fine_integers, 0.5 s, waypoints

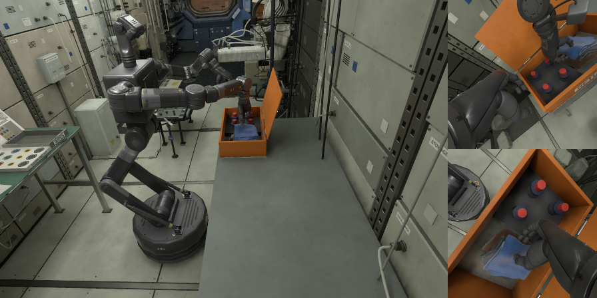R 533 47 100, -1 -62 -78, 0 78 -62, 34, tips 15 23 124, 24 71 125, 6 71 125, -10 40 66, -22 39 59. L 436 263 222, 0 0 -100, -99 17 0, 40, tips 15 -19 124, 24 -74 125, 6 -74 125, -10 -40 66, -21 -39 60. Base. Camera 578 -1266 797, -10 83 -55, 99 7 -7
53344,4730,10022,-2,-29624,10292,3377,1488,2251,12389,2358,7112,12544,628,7145,12534,-956,4046,6578,-2155,3896,5942,43576,26261,22219,-20202,24025,2,3976,1507,-1925,12414,2356,-7395,12510,631,-7406,12516,-989,-3997,6582,-2100,-3924,5979,0,0,0

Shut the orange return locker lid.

53424,5976,12210,-41,-30032,9243,3408,1473,2285,12415,2377,7136,12518,606,7070,12535,-958,4050,6594,-2100,3879,5914,43585,26228,22228,-20155,24120,73,3967,1524,-1849,12392,2326,-7398,12485,628,-7400,12520,-1008,-4083,6484,-2074,-3927,5995,-3,19,0
